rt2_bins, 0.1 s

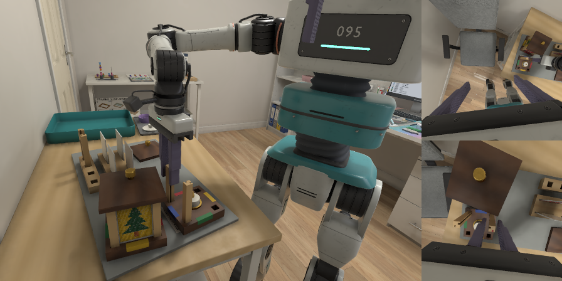R 429 -270 110, -1 0 -100, -33 -94 1, 32. L 437 60 442, 0 0 -100, 0 -100 0, 128. Base. Camera 785 76 428, -76 -50 -40, -57 82 7

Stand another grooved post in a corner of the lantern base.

0 128 128 138 128 128 128 183 128 128 128 128 128 128 0 128 128 128
